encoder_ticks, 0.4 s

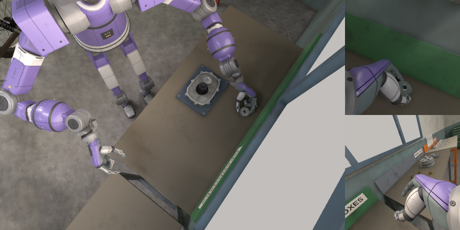R joints 47 58 -39 123 11 -58 126, 551 -201 161, 58 58 -57, 71 -71 0, 30, tips 15 16 124, 15 77 126, 7 44 74, -10 40 66. L joints 36 52 -27 81 14 -23 111, 598 397 12, 64 -47 -62, -59 -81 0, 24, tips 17 -20 125, 16 -75 126, 6 -43 75, -10 -40 66. Torso joints 470. Base. Camera 711 -52 1081, -24 13 -96, 49 87 -1
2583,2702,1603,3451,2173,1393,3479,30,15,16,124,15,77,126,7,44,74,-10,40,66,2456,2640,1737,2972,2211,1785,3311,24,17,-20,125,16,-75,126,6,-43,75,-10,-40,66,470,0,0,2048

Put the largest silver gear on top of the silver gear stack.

2583,2703,1603,3452,2173,1393,3480,29,15,16,124,15,77,126,7,44,73,-10,40,65,2448,2665,1745,3018,2229,1752,3314,8,17,-36,122,17,-59,123,6,-43,69,-10,-40,61,470,0,0,2048
